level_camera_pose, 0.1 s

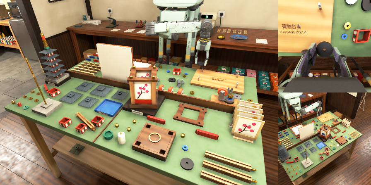R 409 537 1147, 0 100 0, -90 0 44, 50. Base. Camera 642, -3 56 83, 100 5 0
R602634537500600500410500544050 B500500500

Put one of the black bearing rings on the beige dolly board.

R607637538500600500410500544042
